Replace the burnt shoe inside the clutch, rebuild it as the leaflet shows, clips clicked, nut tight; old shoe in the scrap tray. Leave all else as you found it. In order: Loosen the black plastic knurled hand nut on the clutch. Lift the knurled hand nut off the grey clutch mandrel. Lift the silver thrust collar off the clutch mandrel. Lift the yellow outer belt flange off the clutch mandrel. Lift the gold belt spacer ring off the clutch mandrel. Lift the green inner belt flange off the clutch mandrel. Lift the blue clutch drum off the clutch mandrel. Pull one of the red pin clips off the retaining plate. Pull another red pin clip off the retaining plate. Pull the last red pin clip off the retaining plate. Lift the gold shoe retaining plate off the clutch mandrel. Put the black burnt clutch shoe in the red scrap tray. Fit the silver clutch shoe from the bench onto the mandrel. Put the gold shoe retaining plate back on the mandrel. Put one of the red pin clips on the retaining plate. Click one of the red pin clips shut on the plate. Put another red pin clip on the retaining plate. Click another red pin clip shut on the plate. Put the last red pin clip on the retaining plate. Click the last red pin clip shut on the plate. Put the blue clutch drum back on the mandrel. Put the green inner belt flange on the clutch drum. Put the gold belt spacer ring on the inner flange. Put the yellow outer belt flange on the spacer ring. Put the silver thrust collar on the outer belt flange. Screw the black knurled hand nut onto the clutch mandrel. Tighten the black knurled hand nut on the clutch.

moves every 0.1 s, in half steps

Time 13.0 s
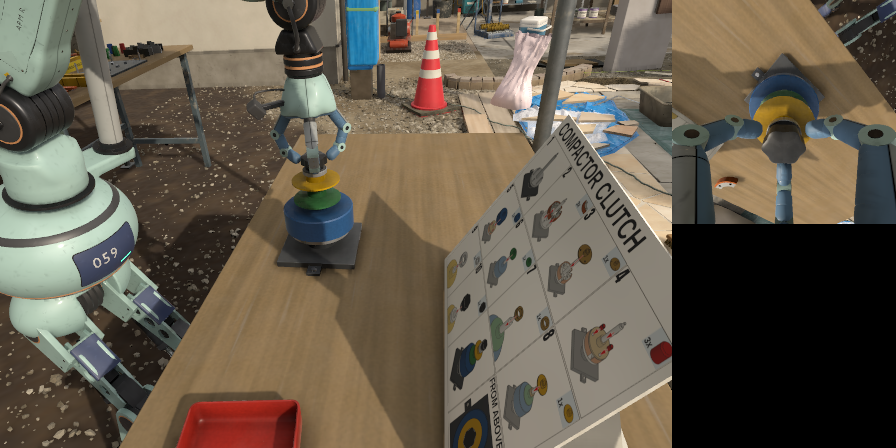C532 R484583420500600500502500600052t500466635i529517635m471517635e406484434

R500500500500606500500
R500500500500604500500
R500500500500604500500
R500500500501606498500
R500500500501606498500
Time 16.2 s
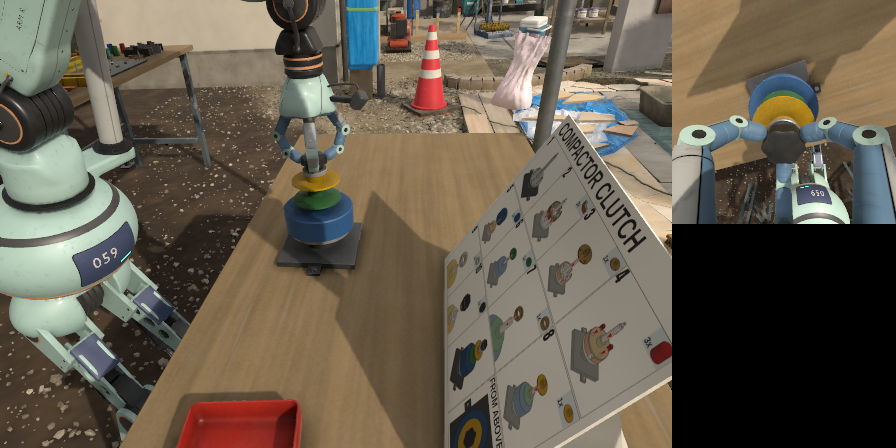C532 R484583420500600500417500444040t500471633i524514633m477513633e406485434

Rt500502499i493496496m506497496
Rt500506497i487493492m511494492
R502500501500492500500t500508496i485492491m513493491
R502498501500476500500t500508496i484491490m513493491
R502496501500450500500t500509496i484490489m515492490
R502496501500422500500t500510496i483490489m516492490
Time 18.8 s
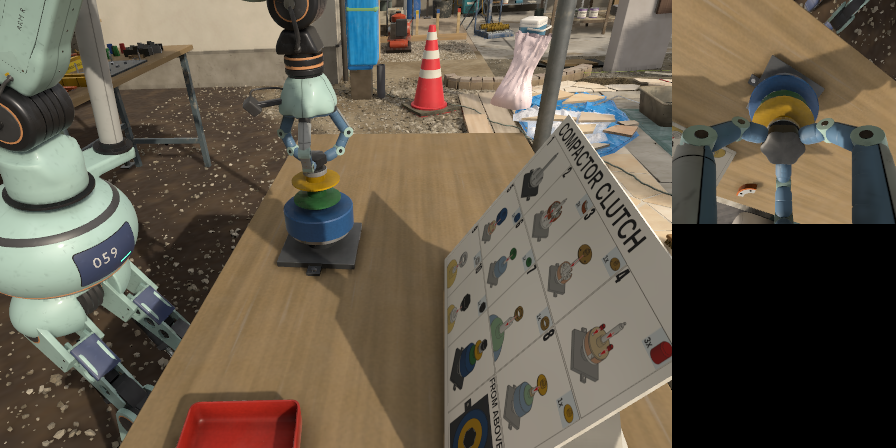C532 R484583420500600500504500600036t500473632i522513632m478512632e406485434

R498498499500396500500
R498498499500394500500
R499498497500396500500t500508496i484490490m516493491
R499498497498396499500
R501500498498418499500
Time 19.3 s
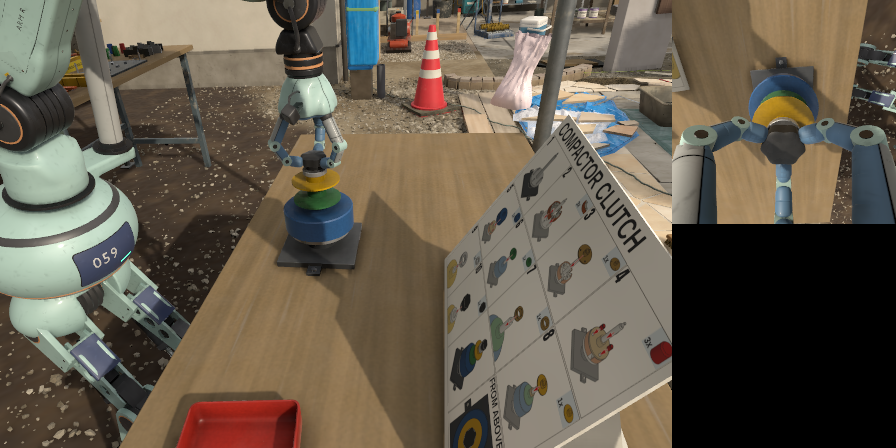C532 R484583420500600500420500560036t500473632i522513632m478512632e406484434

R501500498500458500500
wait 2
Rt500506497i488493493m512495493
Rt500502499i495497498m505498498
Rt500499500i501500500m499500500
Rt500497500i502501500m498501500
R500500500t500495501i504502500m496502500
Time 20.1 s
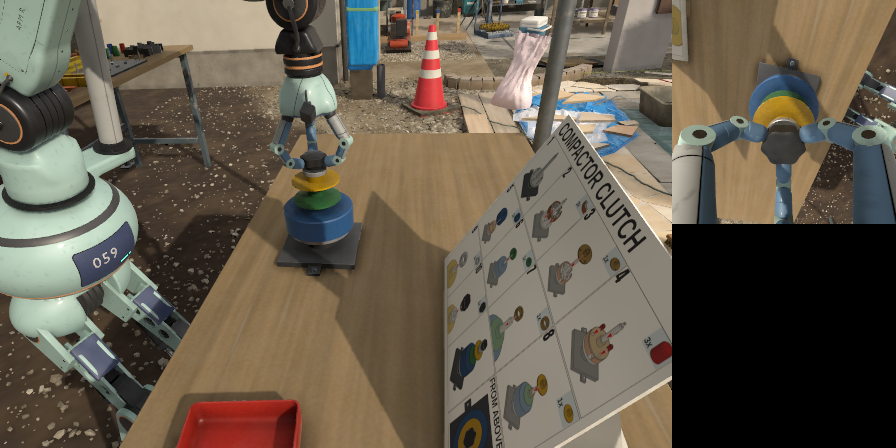C532 R484583420500600500410500544040t500471632i523514632m476513632e406484434

R500500500t500494502i507504503m494504503
Rt500496502m494504503
Ri503502502m497502502
R500500500500502500500t500500501
R500500500500516500500
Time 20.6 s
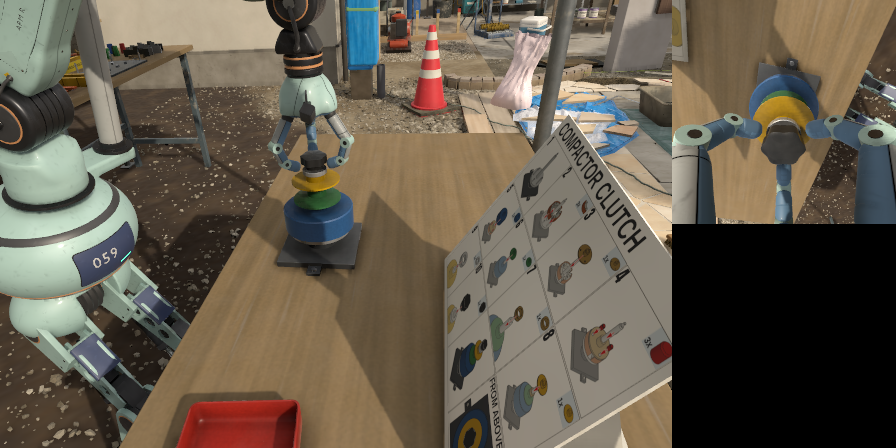C532 R484583420500600500410500544053t500466635i529517635m470517635e406484434

R500500500500534500500
R500498500500564500500
R500498500500590500500
R500500500501600498500
R500502500501604498500
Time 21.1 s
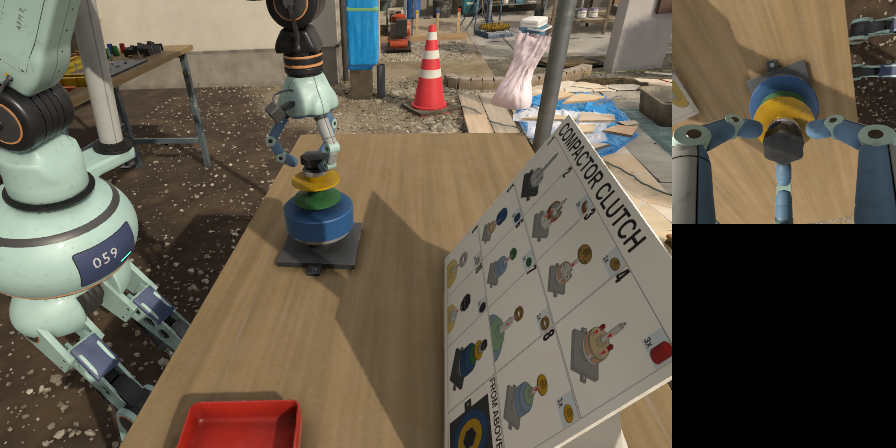C532 R484583420500600500455500589052t500466635i529517635m470517635e406484434

R500500500500604500500
R500500500502604501500
R500500500503604499500
R500500500500606500500
R500500500500604500500
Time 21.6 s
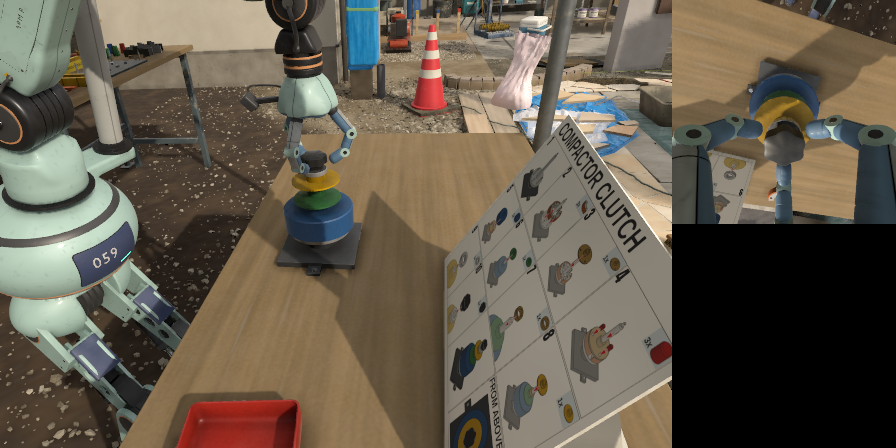C532 R484583420500600500549500587052t500466635i529517635m470517635e406484434

R500500500500604500500
R500500500501606498500
R500500500501604498500
R500500500502604501500
R500500500502604501500
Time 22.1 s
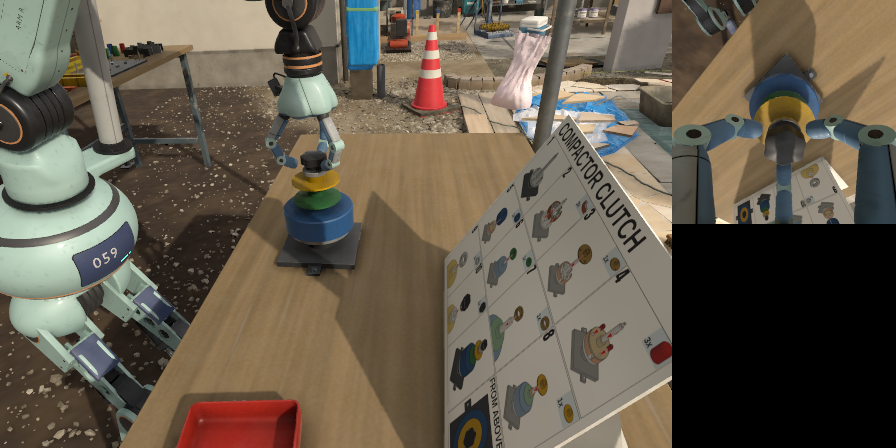C532 R484583420500600500600500508052t500466635i529517635m470517635e406484434

R500500500500606500500
R500500500500604500500
R500500500501602498500
R500500500501604498500
R500500500500604500500
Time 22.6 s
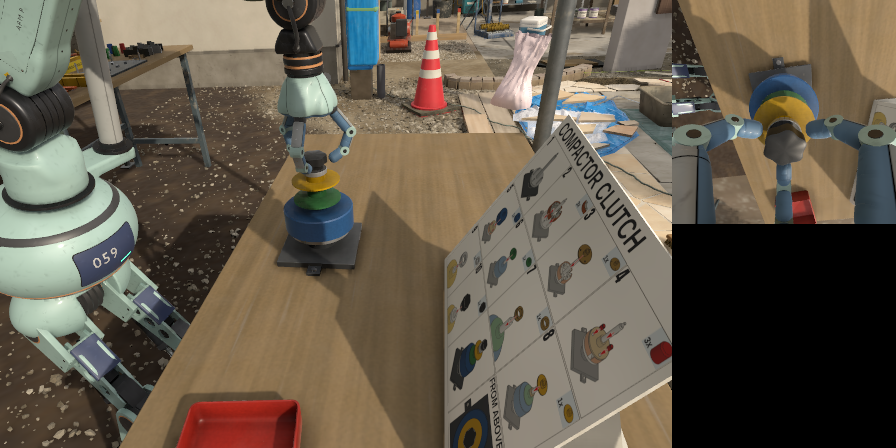C532 R484583420500600500562500421052t500466635i529517635m470517635e406484434

R500500500500604500500
R500500500500606500500
R500500500501604498500
R500500500501604498500
R500500500500604500500
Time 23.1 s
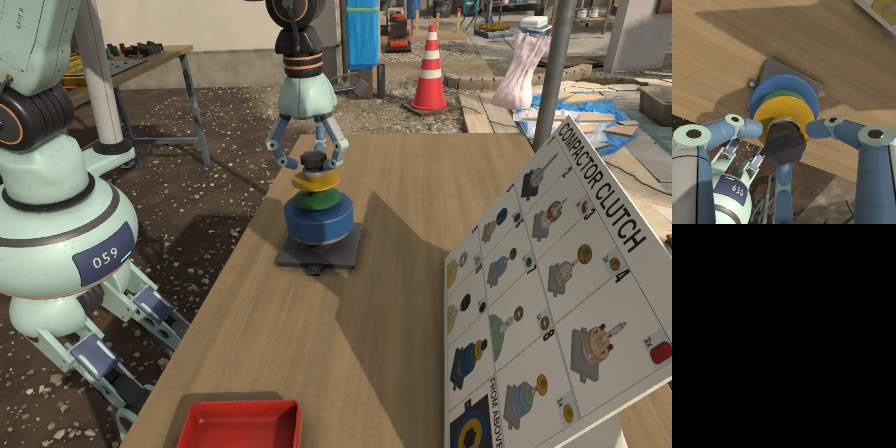C532 R484583420500600500469500405052t500466635i529517635m470517635e406484434

R500500500500604500500
R500500500500596500500
R500500500500562500500
hold
hold
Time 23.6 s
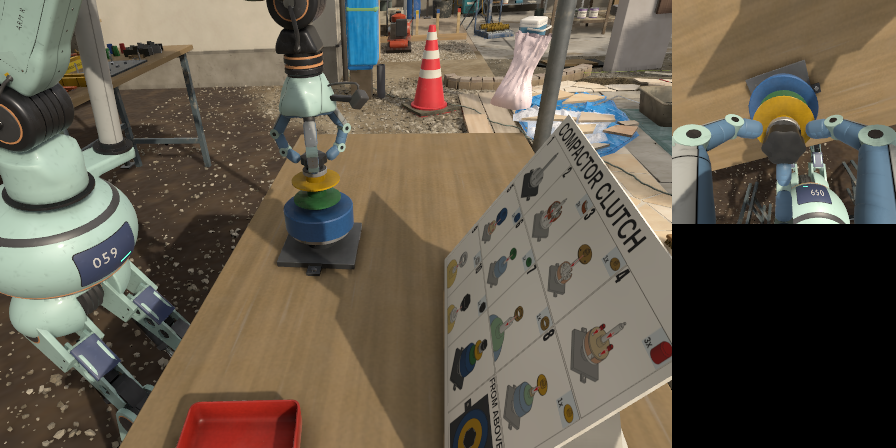C532 R484583420500600500417500444052t500466635i529517635m470517635e406485434

hold
Rt500505498i491495498m505497498
hold
Rt500504498
Ri499499498m504498499
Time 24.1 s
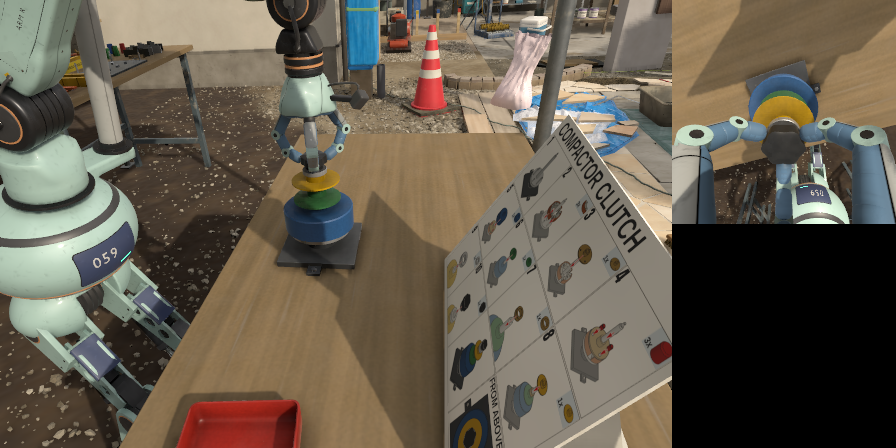C532 R484583420500600500417500444040t500471633i523514634m475514633e406485434

Ri499499499m505497500
Rt500498501
Rt500501499i491495495m506496496
Rt500506497i486492491m511494492
R500500500500492500500t500509496i483490489m514492490
R502496501500478500500t500509496i483490489m515492490
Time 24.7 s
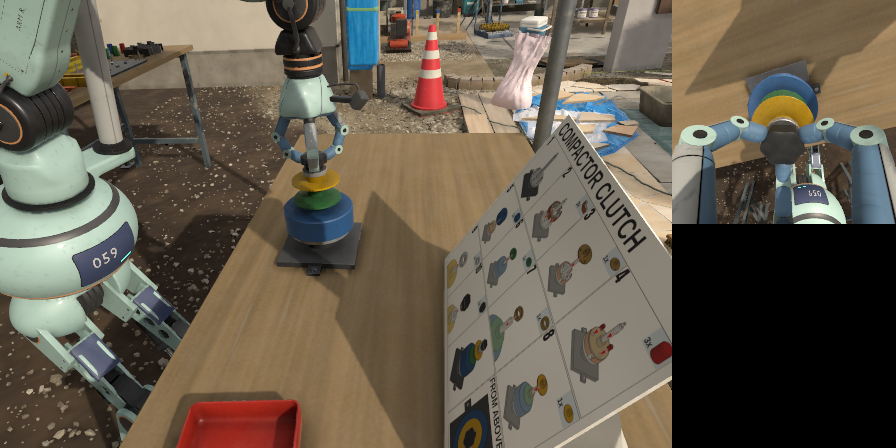C532 R484583420500600500420500440036t500472632i522512632m478512632e406485434

R502496501500452500500t500510496i482490488m516492490
R502496501500420500500
R502496501500400500500
R501496503500394500500
R501496503498394499500
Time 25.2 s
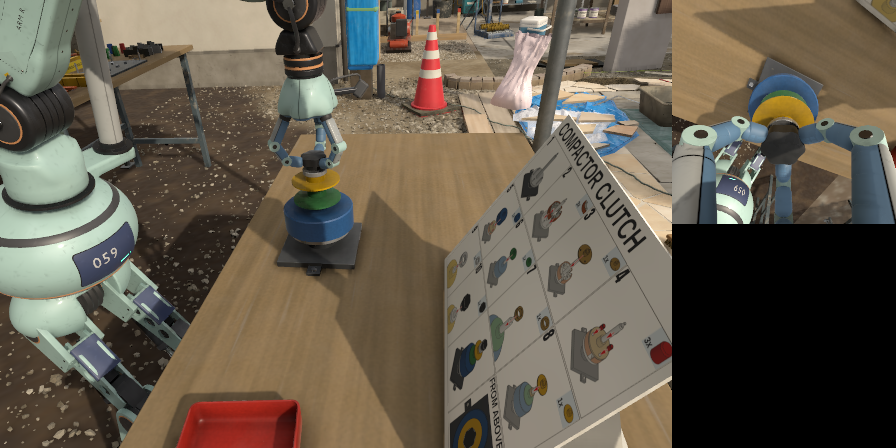C532 R484583420500600500487500401036t500473632i521513632m478512632e406485434

R501496503498394499500
R499496502499394502500
R499496502499394502500
R498496503498394499500
R498496503498394499500t500508496i483490489m516493490
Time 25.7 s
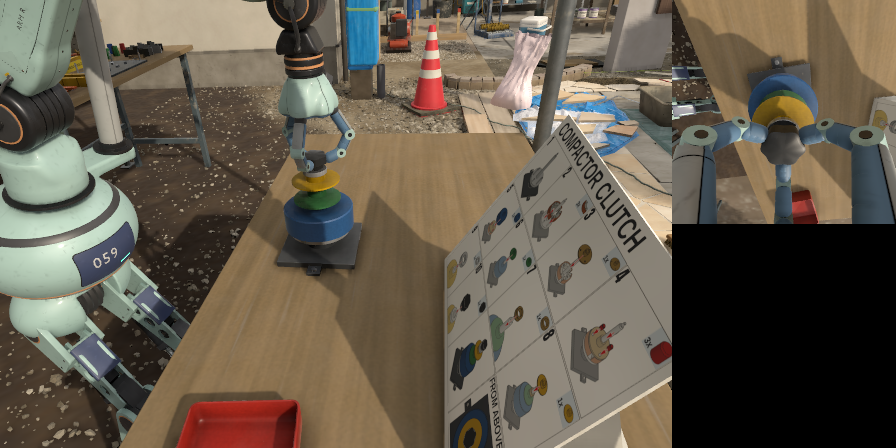C532 R485583420500600500568500426036t500473632i521513632m478512632e406485434

R499496502500394500500
R497496501500394500500
R497496501500392500500
R497498501497394501500
R497498501497394501500
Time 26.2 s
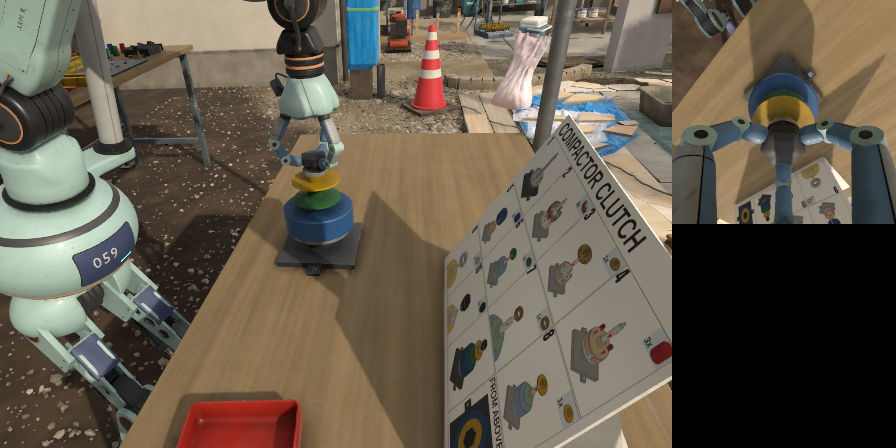C532 R485583420500600500597500525036t500473632i521513632m478512632e406485434

R497496501500396500500
R497498501500394500500
R497498498500394500500
R497498498500394500500
R498498499498394499500
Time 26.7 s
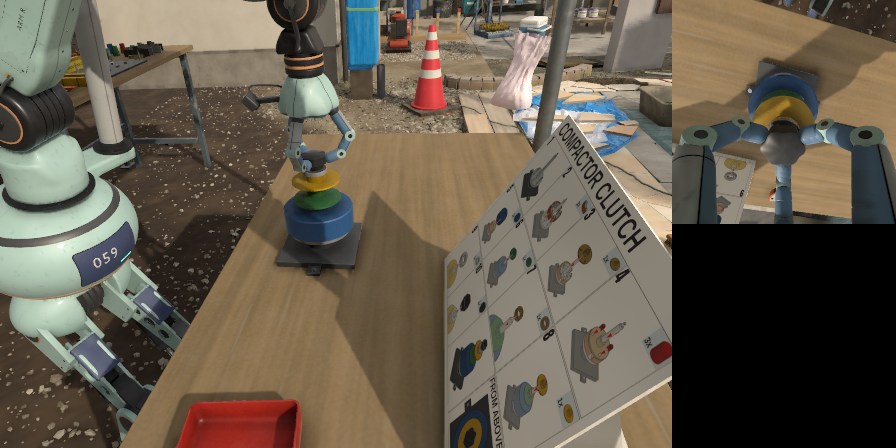C532 R484583420500600500542500591036t500473632i521513632m478512632e406485434

R498498499498394499500
R498498499499394502500
R499498497499396502500i484490490m516494491
R499498497500396500500
R499498497500396500500
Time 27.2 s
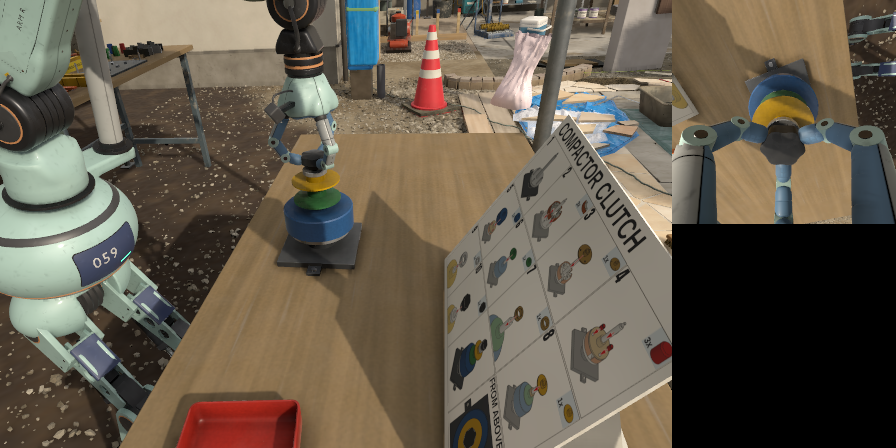C532 R484583420499600500440500580036t500473632i521513632m478512632e406485434

R501498498498396499500
R501498498498418499500
R501498498500462500500
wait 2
Rt500506497i488493493m512495494
Rt500502499i495497498m504498498
Rt500499500i501500500m499500500
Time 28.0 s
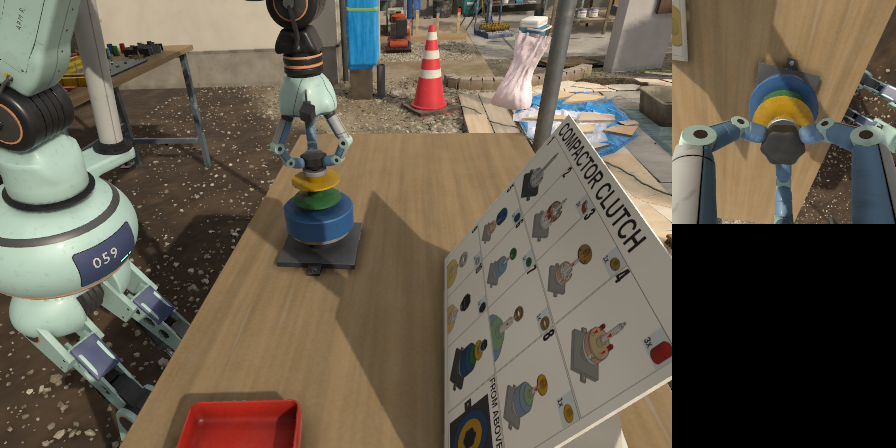C532 R484583420500600500410500544037t500472632i522513633m477513632e406484434

Rt500497500i502501500m498501500
Rt500495501i504502500m496502500
Rt500493503i507504502m494504502
Rt500496502m495504503
Ri504502501m497502502
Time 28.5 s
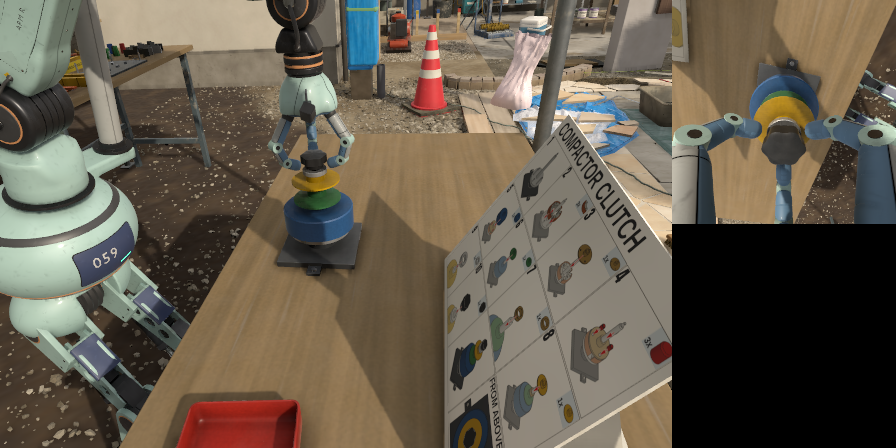C532 R484583420500600500410500544052t500465635i529517635m471517635e406484434

R500500500500502500500i501500501
R500500500500514500500
R500500500500534500500
R500500500500564500500
R500498500501590498500
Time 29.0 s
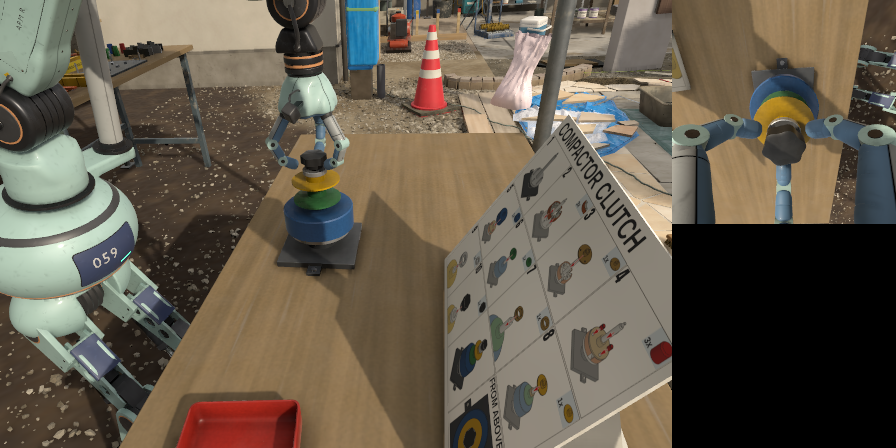C532 R484583420500600500431500572053t500466634i530517635m470517635e406484434

R500500500501602498500
R500500500500606500500
R500500500502604501500
R500500500503604499500
R500500500500606500500
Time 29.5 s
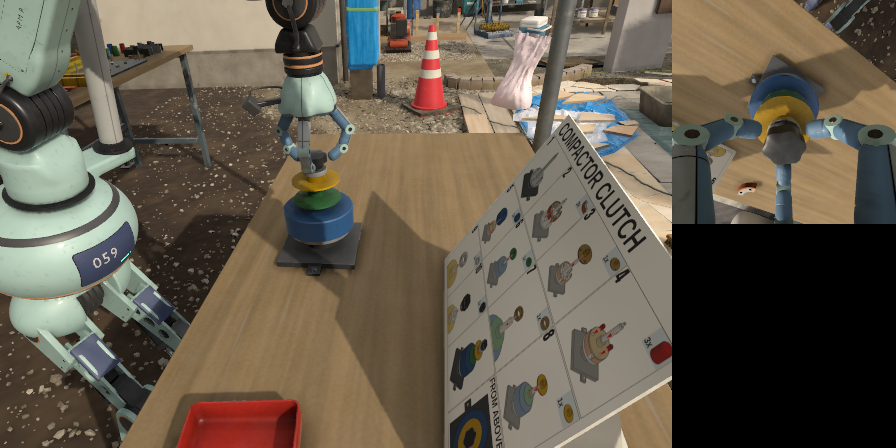C532 R484582420500600500522500598052t500466634i529517635m470517635e406484434

R500500500500604500500
R500500500500604500500
R500500500500606500500
R500500500501606498500
R500500500501604498500
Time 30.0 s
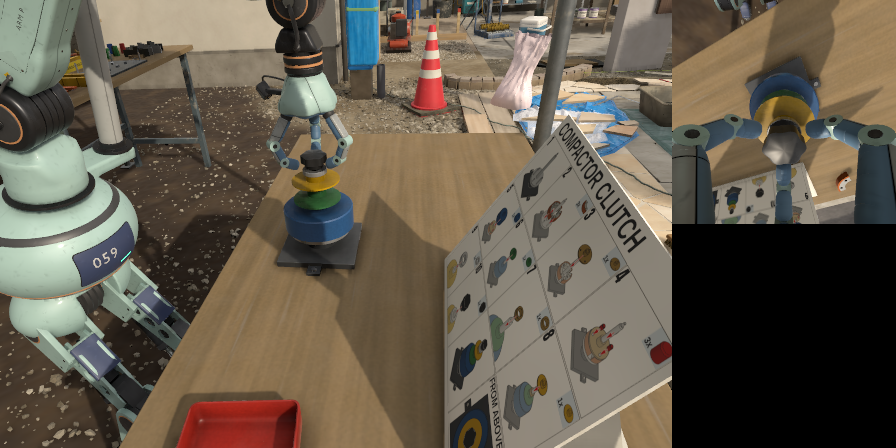C532 R484582420500600500593500536052t500466634i529517635m470517635e406484434

R500500500502604501500
R500500500502604501500
R500500500501604498500
R500500500501606498500
R500500500500604500500
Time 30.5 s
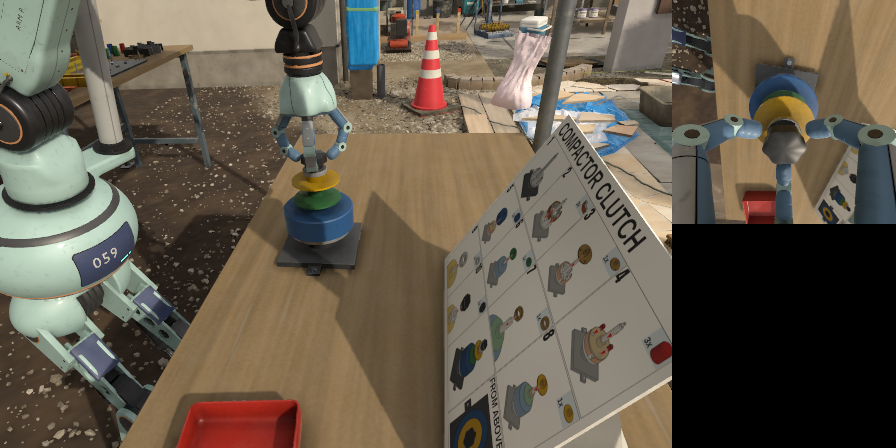C532 R484582420500600500582500443052t500466634i529517635m470517635e406484434

R500500500500604500500
R500500500500606500500
R500500500501604498500
R500500500501604498500
R500500500500604500500
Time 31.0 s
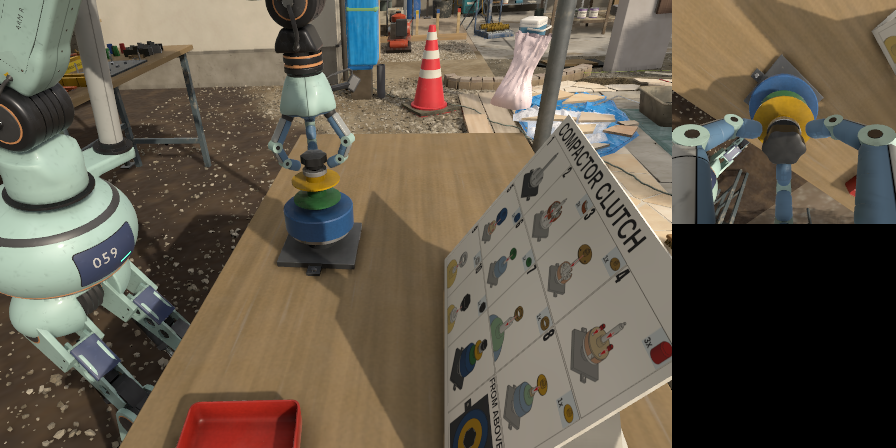C532 R484582420500600500497500400052t500466634i529517635m470517635e406484434

R500500500500604500500
R500500500501604498500
R500500500501606498500
R500500500502596501500
R500500500502558501500
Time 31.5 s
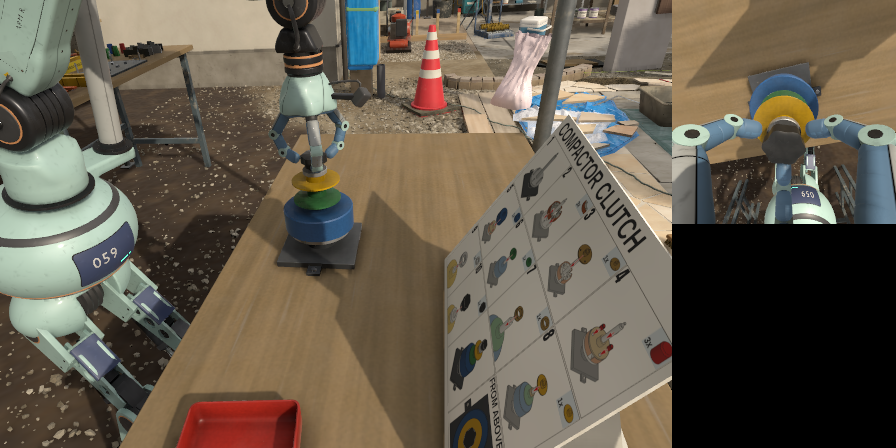C532 R484582420500600500419500441052t500466634i529517635m470517635e406484434

R500500500500522500500
hold
hold
Rt500506498i495497497m505498498
Ri491495497
Ri496498498m504498498
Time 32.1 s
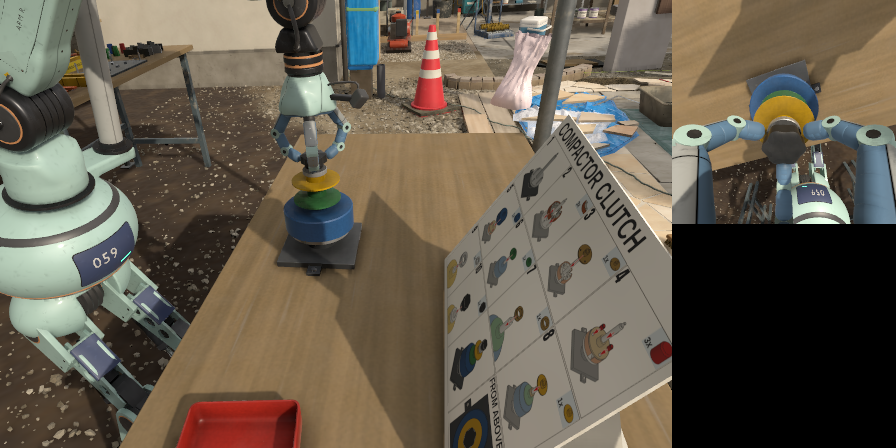C532 R484582420500600500417500444044t500470633i525515633m474515633e406484434

Ri495497499m504497499
Ri500500499m505497500
hold
Rt500499500i496498498m503498498
Rt500503498i490494495m508495494
Rt500505498i488493494m510494494
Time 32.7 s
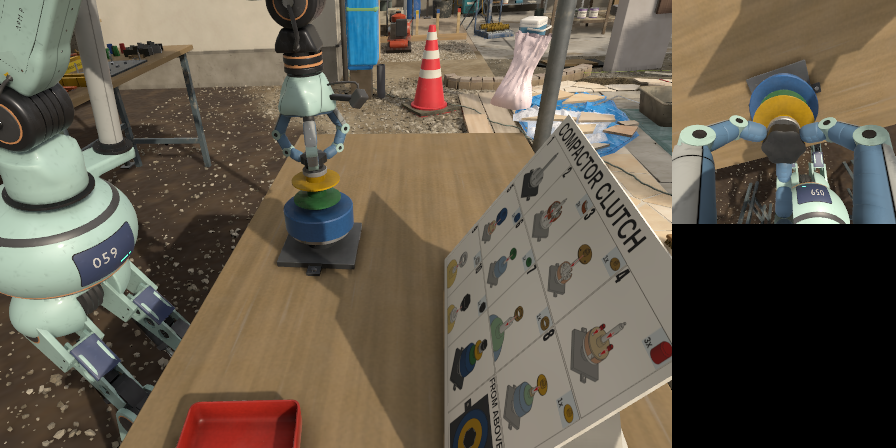C532 R484582420500600500417500444039t500471633i524514632m477513633e406484434

Rt500504498i490494495m509495495
R502498501500498500500t500505498i489494494m510495494
R502498501500484500500t500506498i488493493m512494493
R502498501500466500500t500507497i486492492m514493492
R502498501500436500500t500509496i484491490m516492490
